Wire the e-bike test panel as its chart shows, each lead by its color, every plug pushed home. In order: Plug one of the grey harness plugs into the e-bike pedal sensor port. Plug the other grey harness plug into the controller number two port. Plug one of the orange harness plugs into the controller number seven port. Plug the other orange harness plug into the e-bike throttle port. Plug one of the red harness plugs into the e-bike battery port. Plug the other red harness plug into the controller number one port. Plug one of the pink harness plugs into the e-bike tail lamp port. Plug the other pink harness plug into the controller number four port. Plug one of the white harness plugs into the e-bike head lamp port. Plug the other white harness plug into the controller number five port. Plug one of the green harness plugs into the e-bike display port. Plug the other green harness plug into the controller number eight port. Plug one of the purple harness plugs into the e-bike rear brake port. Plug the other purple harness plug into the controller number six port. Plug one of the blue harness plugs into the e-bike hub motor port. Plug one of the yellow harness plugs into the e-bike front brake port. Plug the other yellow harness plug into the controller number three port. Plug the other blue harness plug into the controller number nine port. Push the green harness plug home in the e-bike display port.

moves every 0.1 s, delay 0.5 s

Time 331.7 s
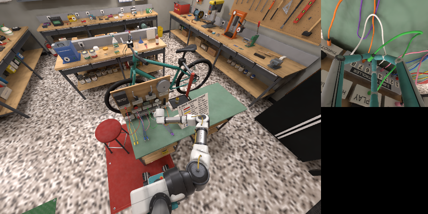C553 R479771418480589541410499457005t500481698i504501700m496501700e569683354

R512517514
R504513513
R498508509
R497505506
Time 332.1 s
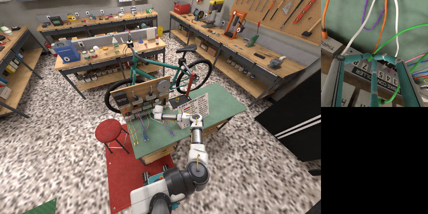C553 R480775430480589541410499457005t500481698i504501700m496501700e565685355

hold
hold
hold
hold
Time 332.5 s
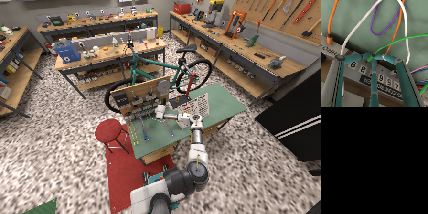C553 R484779434480589542410499457005t500481698i504501700m496501700e564687354

hold
R500503503
hold
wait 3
R498503504502499501500t500514495i478488489m522488489
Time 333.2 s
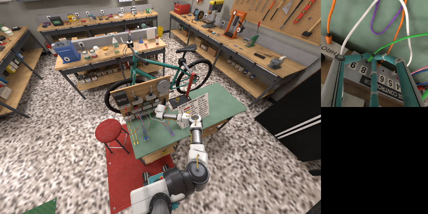C553 R483780435480589542410500457005t500481698i504501700m496501700e563687354

R497504506504499501500t500515495i477488488m523488488e519498495
R497504507504499501500e518498495
R496503507503499501500e515496497
R496502508
R495502508
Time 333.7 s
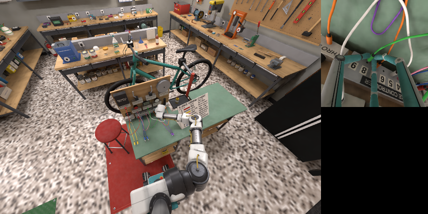C553 R484780436479588543410500457005t500481698i504501700m496501700e563687354

R495502509t500516495i476487487m525487487
R495502509t500519494i473485485m528485485
Rt500521493i470483483m530484483
R496501507t500522492i468483482m531483482
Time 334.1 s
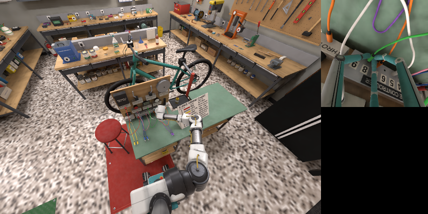C553 R483780437478586546410500456005t500481698i504502700m496501700e563687354

R497501505
R497502504
hold
hold
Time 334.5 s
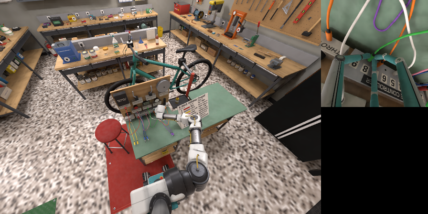C553 R482780439478586545410500456004t500481698i505501700m498501699e561687355

R497502504
hold
hold
R497501504t500526490i463480478m535480478
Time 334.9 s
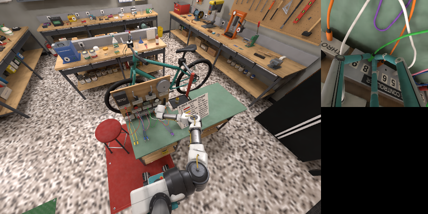C553 R482780439478586546410500456004t500482698i505501700m498501699e561687355

R496501504i462479477m536480477
R495500506t500527490m536479477
R494500508
R493500509
R493500511
R492500512
R492500513
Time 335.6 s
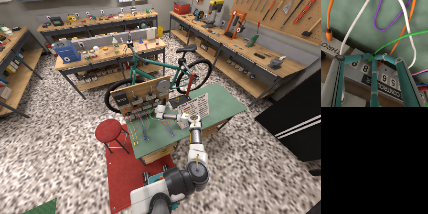C553 R482780439478586546410500456004t500482697i504501700m498501699e561687355

R493501511
hold
hold
hold
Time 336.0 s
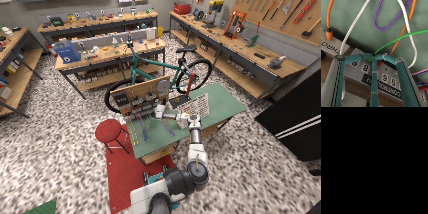C553 R481779440478586545410500456004t500482697i505501700m498501699e560687356

R495501506
R496502504
R496502503
hold
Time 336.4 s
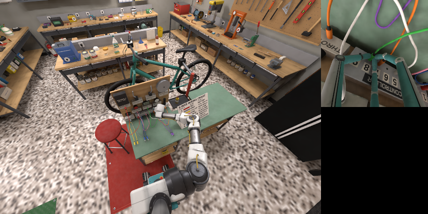C553 R481780441479587545410500457004t500482697i506501700m500501699e558687356

R496502504
Rm535480478
hold
hold
Rt500489500i500502499m495502501
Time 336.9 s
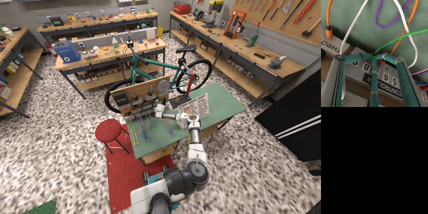C553 R481780440478586546410501456004t500482697i506501700m499501699e559687355

hold
Rt500489500m496503501
Rt500496500m495504501
Rt500502500m491506502
Rt500505500m488508502
Rm487508503
Rm486507504
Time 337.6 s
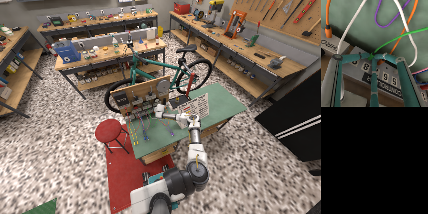C553 R481779440478586546410500456012t500473697i508502700m498501699e560687355

Ri498500500m485505505
Rm485503504
Rm486501504
Rm488499503
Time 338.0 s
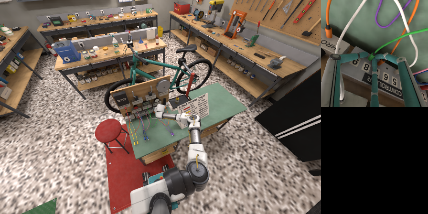C553 R481780440478586546410500456013t500475697i507504700m496504699e560688355

Rm489498502
Rm490497501
R497498503m492498501
R498493499m492499501
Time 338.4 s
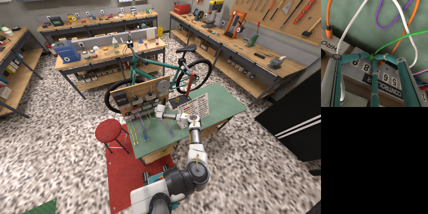C553 R481780440478586546410500456013t500475697i506504700m493505701e560688355

R502487491
R507482479
R515481468498502500500
R522481459496505501500t500498501
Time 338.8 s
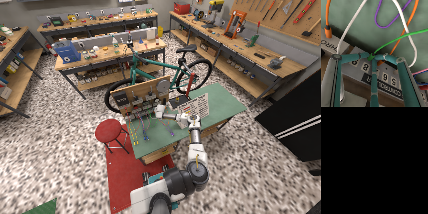C553 R481779440478586546410500455012t500475697i506504700m493502700e560688355

R529483453494508502500t500497502e559483480
R534485448493511503500t500497502e562483475
R537487445491515504500e560484472
R538488445489521506500e556486470
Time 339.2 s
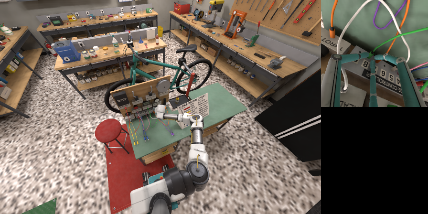C553 R484774433478586546410500456017t500475697i505504700m486502701e568685353

R535492451485530507500
R530497460480540508500
R524501469477549507500
R520504476477555506500
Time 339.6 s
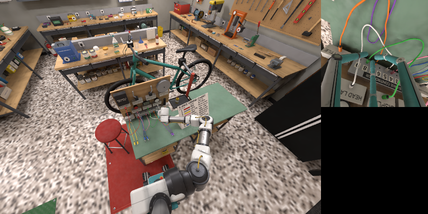C553 R497767414481589542405493470020t500472700i505504700m486502701e584681348

R517505480478557503500e506496497
R517506482480558501500e503496499
R517508484482558498500e501497500
R517510484484559495500
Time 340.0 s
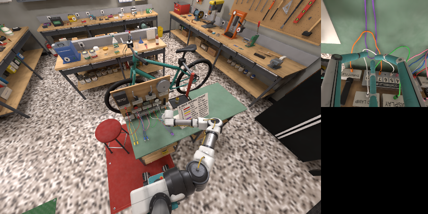C553 R506766400487594531402483511020t500472700i505504700m486502701e593679343

R517511484486559492500
R517511484488559489500
R518512485490559487500
R517512485492558484500e499502500
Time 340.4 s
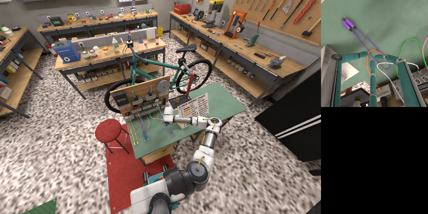C553 R514768392499599512433490573020t500472700i505504700m486502701e591679344

R518512485494557481500e498501501
R517512485496556478500e497502501
R517512486497553477500e498504500
R515512487499547477500
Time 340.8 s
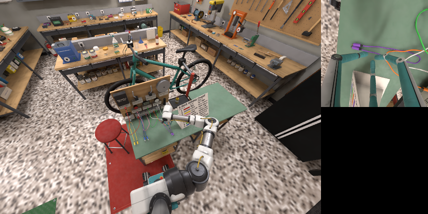C553 R521771385512599493496508600020t500472700i505504700m486502701e586682346

R512510489499538480500
R508508492500528484500
R505505496500518489500
hold
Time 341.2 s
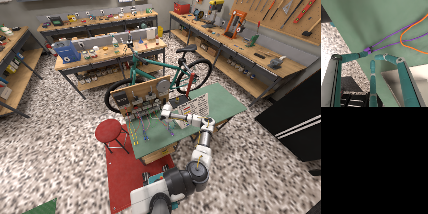C553 R528774378524594475560506580020t500472700i505504700m486502701e581685348

hold
hold
R499502502
hold
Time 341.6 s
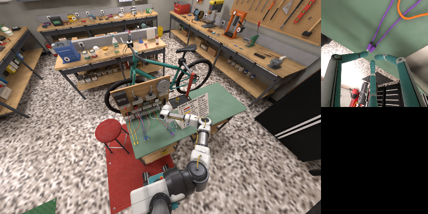C553 R533776373530588464585492552020t500472700i505504700m486502701e578687349

R499503502
R501508502501501500500
R503515503501502500500
R505521503501503500500
R505523503
R503522503500502501500
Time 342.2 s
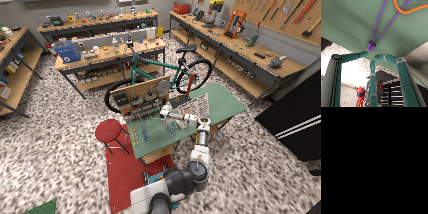C553 R533776373531588463586490549020t500472700i505504700m486502701e577687349

R502519503
R500515502
R499512501
R496508500t500499500
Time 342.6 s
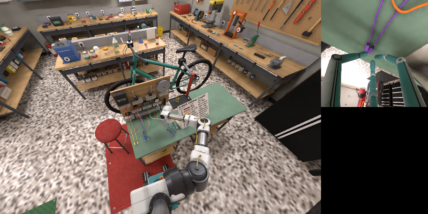C553 R535782373530588463588490547020t500472700i505504700m486502701e577690348

R494506499
R493503499
R493504499t500497501
Rt500496501
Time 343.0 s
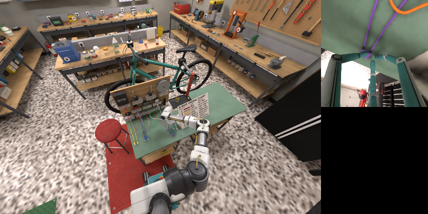C553 R535787374529588463588490546020t500472699i505504700m486502701e577692348

Rt500494502
Rt500491502
Rt500490502
Rt500489502
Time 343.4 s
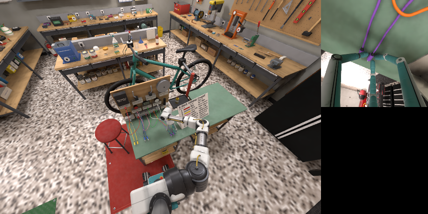C553 R534787373529588463588490546019t500473699i505504700m486502701e576692348

Rt500489502
hold
Rt500492501
Rt500502500i499499500m508502498
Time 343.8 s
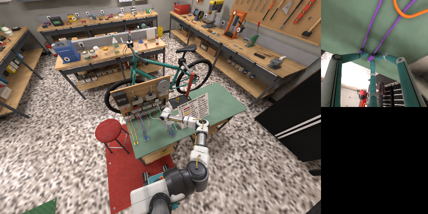C553 R534787373529588463588491546020t500472699i505504700m486502701e576692348

Rt500506500i497498500m512500498
Ri497498500
R500505501t500506500
R500506502t500506500
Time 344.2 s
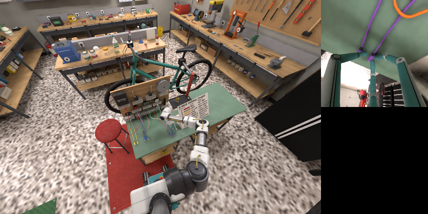C553 R533787373529588463588491546022t500469700i505504700m486502701e576692348

R501507502m503499499
R501508502t500505500
Rt500505500
Rt500505500
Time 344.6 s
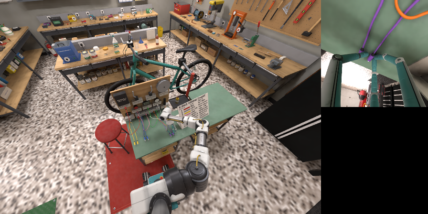C553 R533787373528588463588491546011t500475700i505502700m495502700e576692348

Rt500504499i492495497m508496497
Rt500511496i484490492m517491492
Rt500518494i476486487m526486487
Rt500518494i475486486m526487486
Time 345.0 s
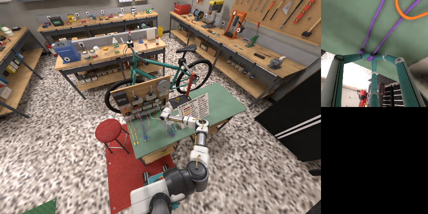C553 R533788373528588463588491546008t500479699i504502700m494502700e576693349

Ri476486487
hold
hold
R501504502
